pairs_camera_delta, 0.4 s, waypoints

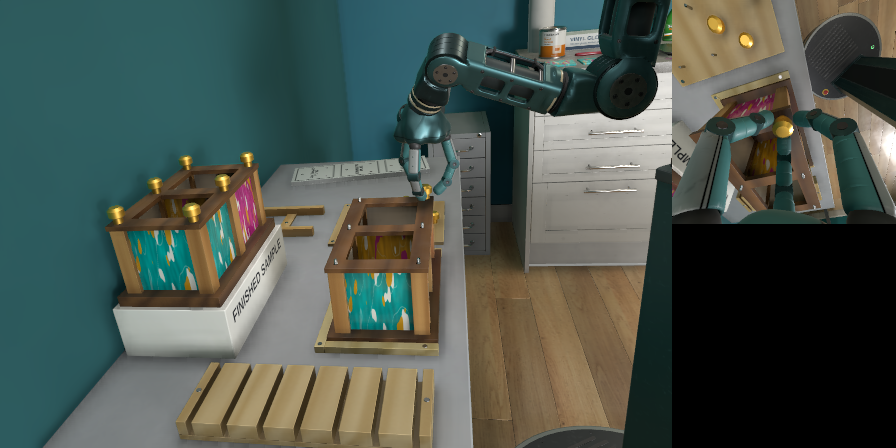R 164 -65 1016, 12 91 40, 53 28 -80, 27, tips 0 -23 152, 19 11 152, -18 11 152. Base. Camera 525, -11 -91 -40

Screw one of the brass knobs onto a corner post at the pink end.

position x=-1 y=-1 z=+0 rotation rx=-0.7 ry=-8.8 rz=-3.8 grip=-20 thumb thumb_x=+0 thumb_y=+9 thumb_z=-3 index index_x=-8 index_y=-4 index_z=-3 middle middle_x=+10 middle_y=-6 middle_z=-4 | base forward=+0 left=+0 turn_left=+0.0
